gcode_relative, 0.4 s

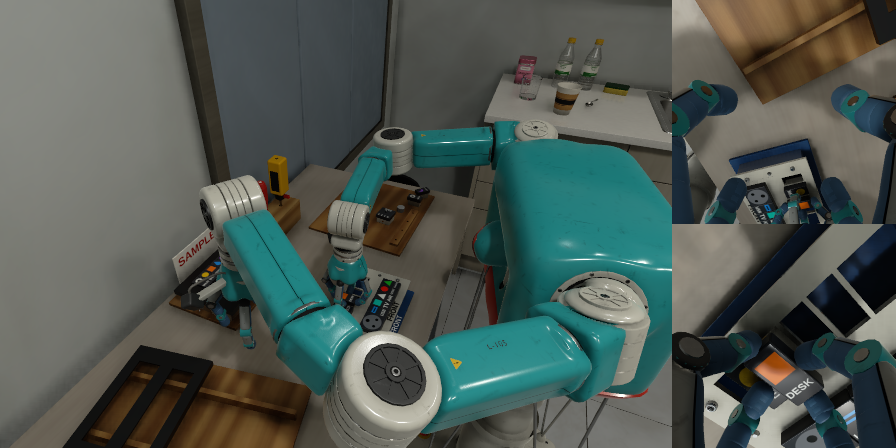R 415 35 76, 1 -1 -100, -98 20 -1, 40, tips 0 -27 123, 18 0 121, 0 27 123, -18 0 121. L 518 275 246, 0 0 -100, 96 26 0, 76, tips 0 45 123, 44 0 123, 0 -45 123, -44 0 123. Base. Camera 291 684 757, 18 -79 -59, -98 -22 0

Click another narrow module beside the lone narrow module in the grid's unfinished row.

T1 G91 G1 X0.2 Y-0.4 Z-1.6 A0.0 B0.0 C0.0 S44.7
T1 M100 (thumb) 0.0 -13.8 3.8
T1 M100 (index) 10.3 0.0 4.2
T1 M100 (middle) 0.0 18.5 5.6
T1 M100 (ring) -9.1 0.0 3.4
T2 G91 G1 X0.0 Y0.0 Z0.0 A0.0 B0.0 C0.0 S76.5
